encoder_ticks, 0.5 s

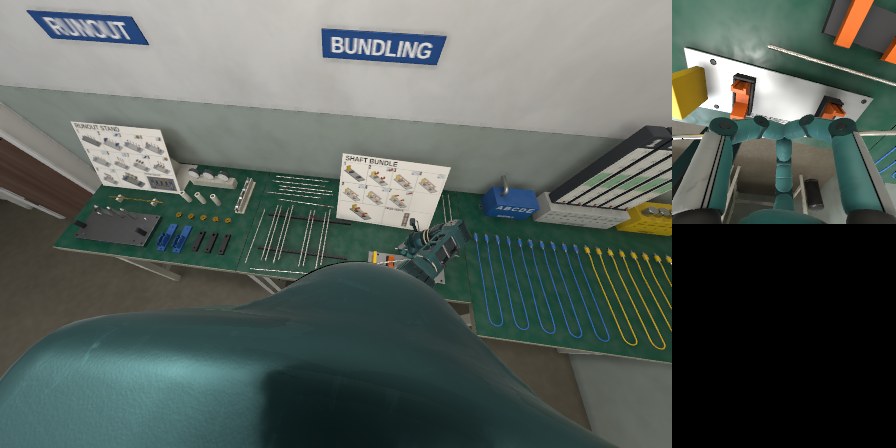R joints 33 31 49 32 -100 67, 454 -187 872, -9 -4 -100, -12 -99 5, 2, tips 0 -7 137, 6 4 137, -12 7 137. Torso joints 824. Base. Camera 92 16 1700, 46 13 -88, 27 -96 0
2420,2400,2611,2409,905,2805,2,0,-7,137,6,4,137,-12,7,137,824,0,0,2048

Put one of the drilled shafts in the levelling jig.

2479,2373,2577,2480,1041,2819,1,0,0,131,-4,-2,128,1,0,128,824,0,0,2048
